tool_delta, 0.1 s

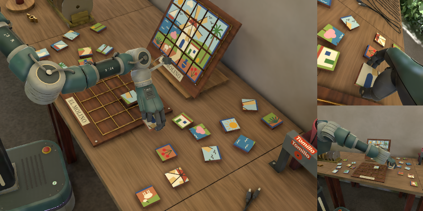R -7 967 893, 0 100 1, 42 0 -91, 53, tips 15 13 125, 24 80 126, 6 81 125, -10 40 61, -21 40 55. Base. Camera 1848, 0 71 71, 100 -1 0

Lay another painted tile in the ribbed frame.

R480459490500500465485t501513499i500493499m500493499r500500498l500500498 B500500500
